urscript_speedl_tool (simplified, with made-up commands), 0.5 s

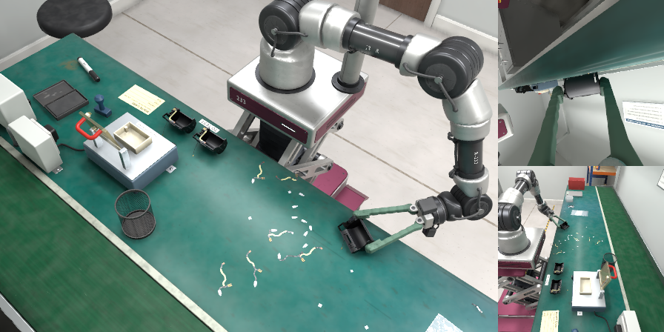R 300 953 568, -95 25 -19, 20 2 -98, 76. Camera 982, 2 78 63, 100 -2 0

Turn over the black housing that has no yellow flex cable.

speedl(in_tool([0.001, 0.000, 0.000, 0.00, 0.00, 0.01]), a=5)
rq_move(53)
